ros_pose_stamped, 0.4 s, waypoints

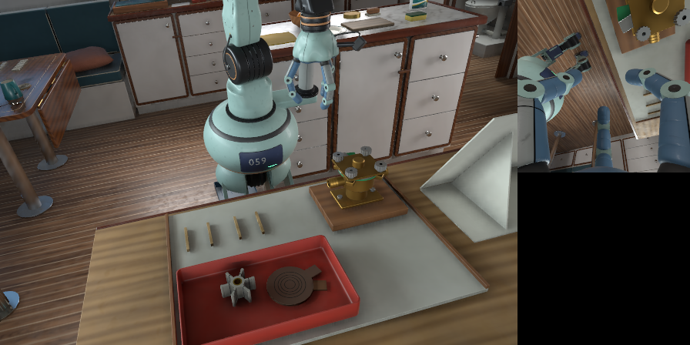R 323 81 242, 0 0 -100, 62 -79 0, 60, tips 0 -38 147, 33 19 147, -32 19 146. Base. Camera 1074 -208 593, -81 15 -56, 24 97 -8
pose: {position: {x: 0.3227, y: 0.0810, z: 0.2417}, orientation: {x: -0.945, y: -0.327, z: -0.001, w: 0.000}}
gripper: {position: 0.0596}
thumb: {thumb_x: 0.0000, thumb_y: -0.0380, thumb_z: 0.1468}
index: {index_x: 0.0329, index_y: 0.0191, index_z: 0.1466}
middle: {middle_x: -0.0324, middle_y: 0.0186, middle_z: 0.1464}
base: {forward: 0.0000, left: 0.0000, turn_left: 0.000}

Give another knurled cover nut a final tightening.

finished: true
